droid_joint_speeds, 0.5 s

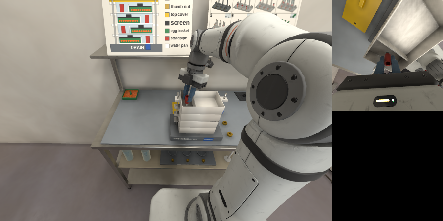R joints -5 2 101 8 83 50, 452 66 236, -12 12 -98, -72 -69 1, 18. Torso joints 386. Base. Head 1 43. Camera 7 152 572, 73 2 -68, 2 -100 0

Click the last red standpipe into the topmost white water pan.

[0.00, 0.00, 0.02, 0.01, -0.03, -0.01, 1.00, 0.000, 0.000, 0.000, 0.000, 0.00, 0.00]
